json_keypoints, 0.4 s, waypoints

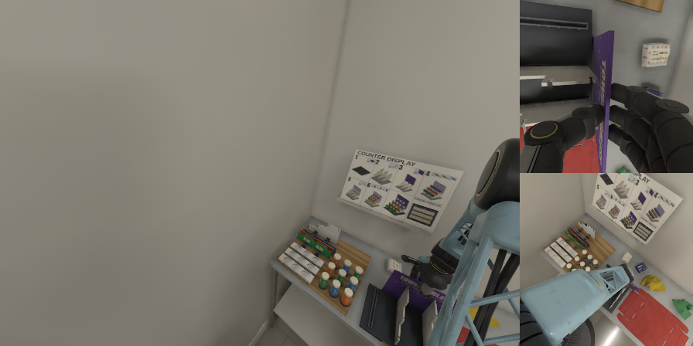R 569 -394 199, 25 -18 -95, 82 -48 30, 0, tips 0 -13 176, 30 9 178, 0 10 177, -30 10 178. Base. Camera 30 217 952, 88 14 -46, 16 -99 0
{"arm": {"points": [539.6, -372.0, 313.1, 560.7, -389.0, 195.7, 577.2, -398.6, 201.8], "thumb": [0.0, -12.7, 175.6], "index": [30.3, 9.4, 177.5], "middle": [0.0, 10.0, 177.5], "ring": [-30.3, 10.1, 178.4]}, "base": [0.0, 0.0, 0.000]}

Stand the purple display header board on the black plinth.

{"arm": {"points": [539.5, -372.0, 313.4, 557.4, -387.2, 194.9, 580.4, -400.6, 203.4], "thumb": [0.0, -17.9, 176.0], "index": [30.3, 15.2, 178.0], "middle": [0.0, 15.3, 177.9], "ring": [-30.3, 16.4, 178.8]}}
